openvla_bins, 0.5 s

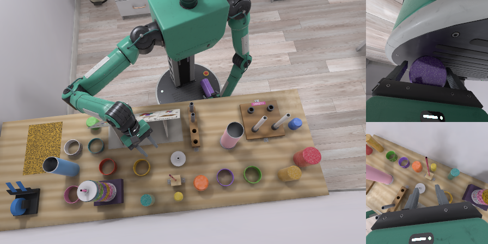R -133 111 893, 43 66 62, -73 66 -19, 43. L 229 -229 1848, -26 -44 86, -92 37 -9, 100. Base. Camera 1975, -4 -32 -95

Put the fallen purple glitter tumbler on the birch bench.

128 128 128 128 128 128 101 127 127 130 128 128 128 154 128 128 128
